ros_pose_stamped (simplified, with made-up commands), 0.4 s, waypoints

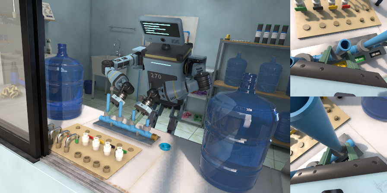R 607 -131 95, 60 -30 -74, -45 -89 0, 44. L 605 70 93, 60 -29 -74, -43 -90 0, 45. Base. Camera 1599 673 608, -84 -46 -29, -50 86 10
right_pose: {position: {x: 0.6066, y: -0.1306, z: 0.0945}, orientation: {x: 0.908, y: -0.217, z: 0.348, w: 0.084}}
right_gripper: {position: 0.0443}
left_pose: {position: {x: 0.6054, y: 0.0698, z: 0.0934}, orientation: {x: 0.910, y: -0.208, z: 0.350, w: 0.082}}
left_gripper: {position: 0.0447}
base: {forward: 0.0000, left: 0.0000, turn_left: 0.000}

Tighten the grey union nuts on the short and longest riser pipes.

right_pose: {position: {x: 0.6080, y: -0.1309, z: 0.0941}, orientation: {x: 0.927, y: -0.100, z: 0.360, w: 0.038}}
right_gripper: {position: 0.0553}
left_pose: {position: {x: 0.6051, y: 0.0699, z: 0.0933}, orientation: {x: 0.930, y: -0.091, z: 0.353, w: 0.038}}
left_gripper: {position: 0.0547}
base: {forward: 0.0000, left: -0.0001, turn_left: 0.000}
